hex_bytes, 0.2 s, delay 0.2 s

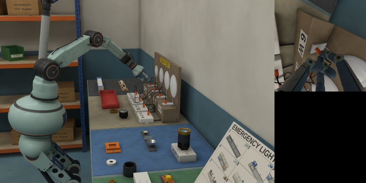R 86 543 2204, 71 71 -3, 70 -71 -4, 15, tips 0 29 101, 6 6 146, -8 5 146. Base. Camera 673, 0 27 96, 100 0 0

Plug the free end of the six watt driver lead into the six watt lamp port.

800800800800800800CC280080180C81780D7F67F380E7F6800800800
